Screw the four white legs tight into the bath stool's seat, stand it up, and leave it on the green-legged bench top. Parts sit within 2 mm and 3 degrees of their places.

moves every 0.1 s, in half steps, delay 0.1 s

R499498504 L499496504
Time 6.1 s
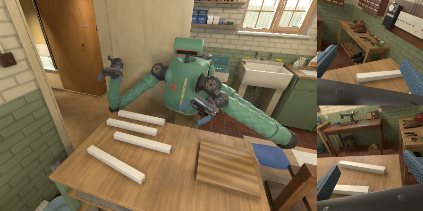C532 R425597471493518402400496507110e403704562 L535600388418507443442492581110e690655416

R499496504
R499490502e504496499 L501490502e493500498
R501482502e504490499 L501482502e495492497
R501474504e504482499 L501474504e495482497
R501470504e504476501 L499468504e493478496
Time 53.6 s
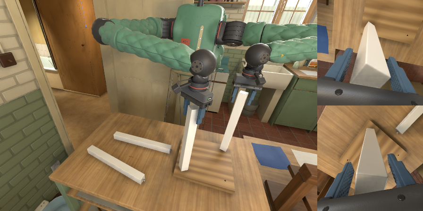C532 R536592372500600500435500576060e438525453 L598592405499600500402499520060e721518429

R498496502498388500500 L498496502500388500500e493496493
R500496504500388498500 L498498504500386500500
R500496504500388498500 L498496502500388500500
R498498504500388500500e511508493 L500498504500388500500e491496493
R498498504498386500500 L500496504500386500500
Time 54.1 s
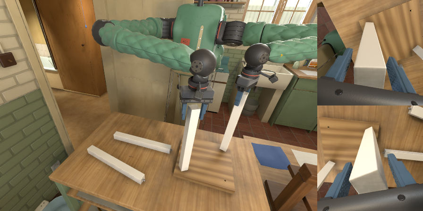C532 R536592372500600500401500487060e438526454 L598592405500600500430499428060e721519429

R500496504500388500500 L498496504500388500500
R498496504500386500500 L498498504502386500500e491500491
R498496502500386500500 L498498504502388500500
R498498502500386500500 L498496502500386500500
R498498504500388500500 L498496504500388498500e493500491
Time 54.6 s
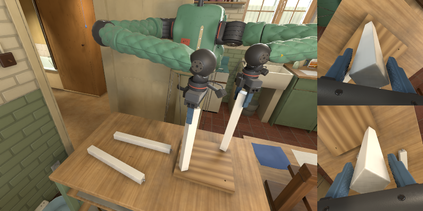C532 R536592372500600500460500409060e438527453 L598592405500600500525500403060e721518429

R498498504500388500500 L498496504500388500500
R498496504500388500500 L498496504500388500500e495494494
R500498504500388500500 L498498504500388500500
R498496504500388500500 L498496502500388500500
R498496504500386500500 L498498504500386500500e495498494
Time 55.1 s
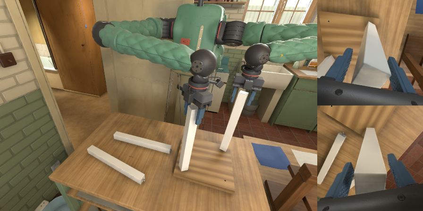C532 R536592372500600500556500417060e438528453 L598592405500600500595500469060e720518428

R498496502500386500500 L498496504500386500500
R498496502500392500500 L498496504500392500500
R498498504500402500500e511506493 L498498504500402500500
R500498504500420500460 L498498504500420500460
R500496504500454500460 L498496502500454500460
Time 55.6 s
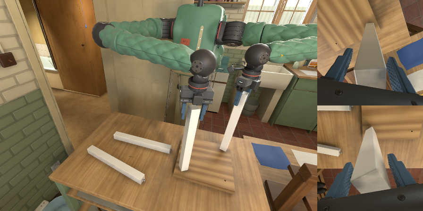C532 R536592372500600500600500501060e438528453 L598592405500600501578500562060e721518429

R498498504500482500460 L500496502500482500460
R498496504500498500460 L498496504500498500461
R498496502500514500490 L498496504498514500500
R498496504500548500490 L498496504498548500500
R498496504500580500490 L498496502500580500500e493496493
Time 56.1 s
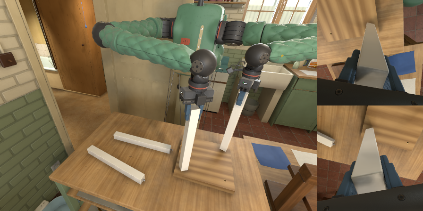C532 R536592372500600500598500518036e438528453 L598592405500600501566500575036e721518429

R498496504500600500500 L498496504500600500500
R498496504500610500500 L498496504498610500500
R498496504500614500500e515500490 L498496504498614500500e491496493
R498496504500612502500 L498496502500612500500
R498496504500614500500 L498496502498614500500
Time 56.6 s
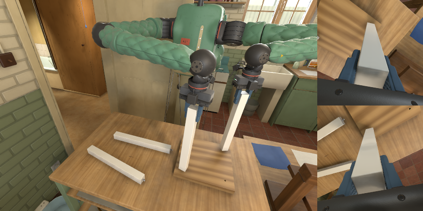C532 R536592373500600500577500437036e438528454 L598592406500600501600500498036e721518428

R498496504500614500500 L498496504498614500500e495500494
R498496504500610500500 L498496504498610500500
R498496504500612500500 L498496502498612500500
R498496502500614500500 L498496502500614502500e493498495
R498496502500612500500 L498496502498612502500
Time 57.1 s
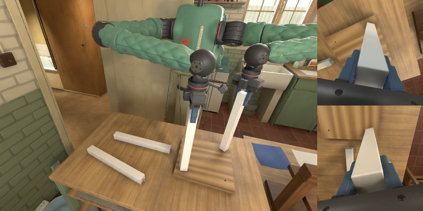C532 R536592373501600500497500400036e437527454 L598592406501600501559500419036e720518428

R498496504500612500500 L498496504498612502500
R498496504500614500500e515498490 L498496504498612502500e498498498
R500496504500612500500 L496496502500612502500
R500496504500612500500 L496496502500612502500
R498496504500614500500 L498496504500614502500
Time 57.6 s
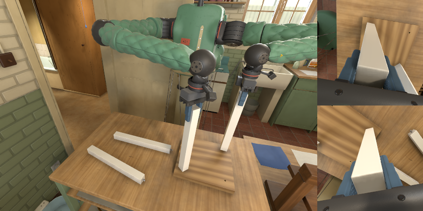C532 R536592372501600500409500459036e438526454 L598592405501600500454500411036e720517428

R498496504500614500500 L498496504500614502500e500502498
R498496504500612500500 L498496504500612502500
R498496504500614500500 L496496504500614502500e493496495
R498496502500614500500 L498496504500614502500
R498496502500608500500 L496496504500608500500
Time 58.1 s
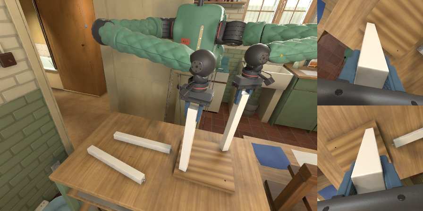C532 R536592372500600500417500556036e438525454 L598592405500600500400500493036e721518428

R498496504500602500500 L498496504500602502500e496498496
R498496504500578500500 L498496504500578502500
R500496504500540500500 L498496504500540500500
hold
L498496504500502500500
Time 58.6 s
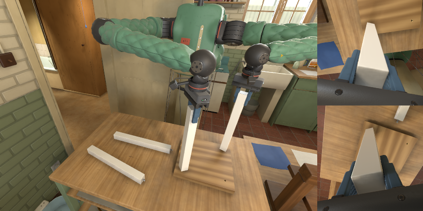C532 R536592372500600500478500598036e438524453 L598592405500600500422500563036e721518428

R498496504500500500500
hold
hold
R498496504500492500524 L498496504500492500524
R498496504500480500500 L498496504500480500500
R498496504500456500500 L498496502500454500500
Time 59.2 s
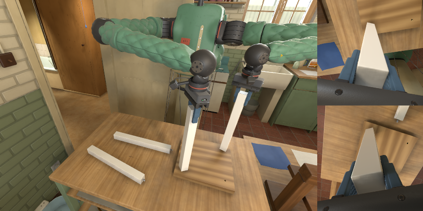C532 R536592372500600500477500597036e438524453 L598592405500600500422500562039e721518429

R498498502500430500500 L498496502500428500500
R498498502500408500500 L498496502500408500500e497500494
R500498504500396500500 L498498504500396500500
R500496504500388500500e511506493 L498498504500388500500e493496493
R500496504500386500500 L498496504500388500500
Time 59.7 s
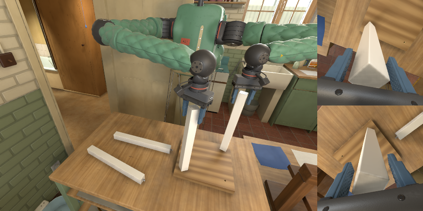C532 R536593372500600500422500563060e438526453 L598592405500600500400500501060e721518428

R498496504500386500500 L500496504500386500500
R498498504500388498500 L500498504500388500500e495498494
R498496502500388498500 L498496504500388500500
R498496502500386500500 L498496502500388500500
R498496504498386500500 L498498504500386500500e493500493
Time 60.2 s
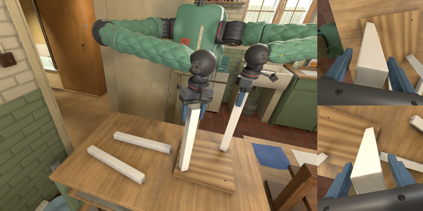C532 R536592372500600500406500467060e438526454 L598592405500600500446500416060e721518429

R500498504500388500500 L498496504500388500500
R498498504500386500500 L498496504500386500500
R498496504500390500500 L498498504500388500500e493498493
R498496504500388498500 L498498504500386500500
R498496504500386500500 L498496504500386500500
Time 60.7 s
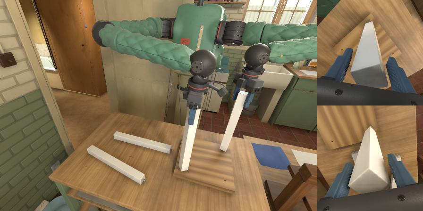C532 R536592372500600500478500403060e438527453 L598592405500600500543500410060e721518428

R498498502500388500500 L498496504500388500500e491496493
R498496502500386500500 L498496502500386500500
R498496504500388500500e515504490 L498496502500390500500
R498496504500388500500 L500498504500388500500
R500496504500386500500 L500498504500386500500e495498494
